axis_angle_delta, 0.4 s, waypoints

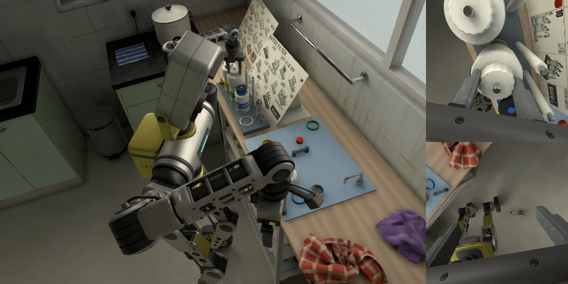R 368 -269 479, 0 0 -100, 0 -100 0, 110. L 55 646 207, 0 0 -100, 100 2 0, 46. Base. Camera 412 -639 1158, -26 63 -74, 96 26 -12

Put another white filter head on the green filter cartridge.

right position: 0.0 0.0 0.0
left position: 0.0 0.0 -0.7; rotation: 0.89 -0.46 -0.01 0.1; gripper: 4.1
base: 0.0 0.0 0.0
